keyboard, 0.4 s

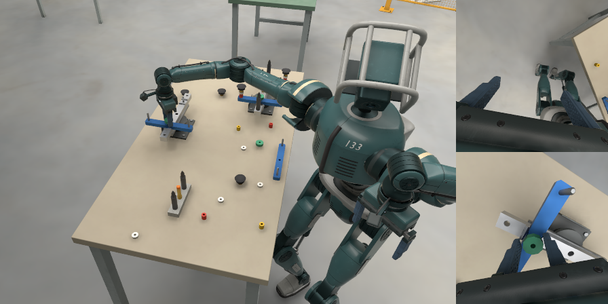R -246 948 1244, -1 100 0, -46 0 89, 40. L 350 721 513, 0 100 0, -53 0 85, 110. Base. Camera 1065, 0 67 74, 100 -1 0

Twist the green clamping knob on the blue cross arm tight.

R> q11 z6
